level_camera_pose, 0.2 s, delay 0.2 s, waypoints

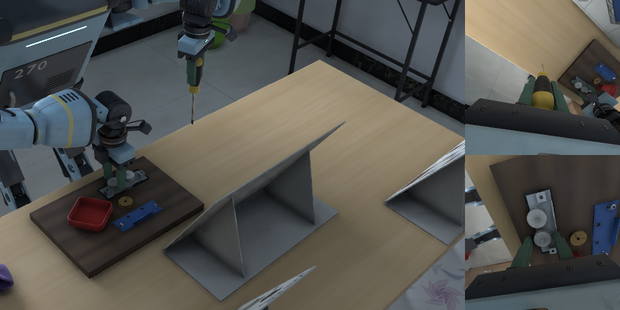R -207 1072 1201, 0 100 -1, 70 -1 -71, 42. L -24 872 1383, 0 100 -1, -40 -1 -92, 29. Base. Camera 1895, 5 63 78, 100 -8 0
R448768550500600499570499429042 L494718596500600499460499408029 B500500500

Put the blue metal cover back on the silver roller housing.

R451761548499600499570500429025 L494718596500600499460499408000
